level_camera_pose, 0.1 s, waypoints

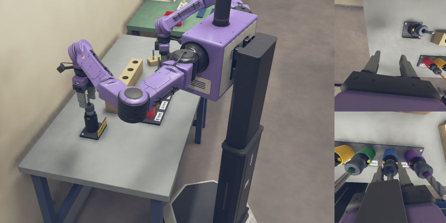R -5 982 1745, 0 100 0, -2 0 100, 41. L -297 852 1212, -1 100 0, 36 0 93, 55. Base. Camera 1125, 1 60 80, 100 -1 0
R499746686500600500498500600041 L426713553499600500536500593055 B500500500

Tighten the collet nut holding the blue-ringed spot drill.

R499745686500600500572500570002 L426713553499600500537500593055
